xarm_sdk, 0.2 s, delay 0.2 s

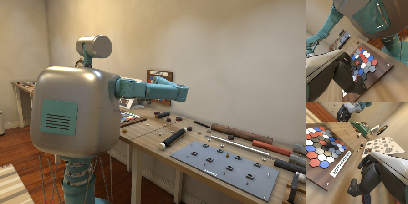R 543 -220 115, 2 4 -100, 54 84 4, 23, tips 16 21 106, 16 73 108, 6 43 74. L 475 89 115, -2 -3 -100, 55 84 -4, 23, tips 16 -21 106, 16 -73 108, 7 -44 74. Base. Camera -766 -557 446, 95 20 -22, 22 -98 5
right.set_servo_cartesian([542.8, -220.1, 115.0, 177.5, -0.1, 147.5])
right.set_gripper_position(201)
right.move_thumb(16.2, 20.5, 106.3)
right.move_index(16.4, 73.3, 108.1)
right.move_middle(6.2, 43.2, 74.4)
left.set_servo_cartesian([474.7, 89.4, 115.0, -177.7, 0.0, 146.9])
left.set_gripper_position(201)
left.move_thumb(16.3, -20.9, 106.1)
left.move_index(16.4, -73.5, 108.0)
left.move_middle(6.7, -43.8, 74.0)
base.move(0.0, 0.0, 0.0)

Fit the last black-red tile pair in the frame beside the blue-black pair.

right.set_servo_cartesian([542.7, -220.2, 114.5, 177.6, -0.1, 147.5])
right.move_thumb(16.1, 20.6, 106.2)
right.move_index(16.4, 73.3, 108.0)
right.move_middle(6.3, 43.2, 74.5)
left.set_servo_cartesian([524.3, 183.7, 114.9, -177.7, 0.1, 194.4])
left.set_gripper_position(202)
left.move_thumb(16.3, -21.2, 106.0)
left.move_index(16.3, -73.5, 108.0)
left.move_middle(6.7, -43.8, 74.1)
base.move(0.0, -0.1, 0.0)
